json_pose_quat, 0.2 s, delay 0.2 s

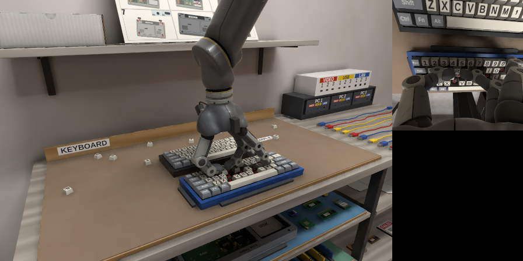R 510 -110 45, -4 -7 -100, -38 -92 8, 8, tips 0 -17 158, 30 111 168, 0 14 160, -30 111 168. Base. Camera 203 349 352, 61 -71 -35, -76 -65 -2
{"arm": {"position": [0.510, -0.110, 0.045], "rotation": [0.038, 0.980, -0.194, -0.011], "gripper": 0.008, "thumb": [0.000, -0.017, 0.158], "index": [0.030, 0.111, 0.168], "middle": [0.000, 0.014, 0.160], "ring": [-0.030, 0.111, 0.168]}, "base": [0.000, 0.000, 0.000]}

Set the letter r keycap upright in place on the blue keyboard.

{"arm": {"gripper": 0.012, "thumb": [0.000, -0.020, 0.158], "index": [0.030, 0.111, 0.167], "middle": [0.000, 0.016, 0.161]}}
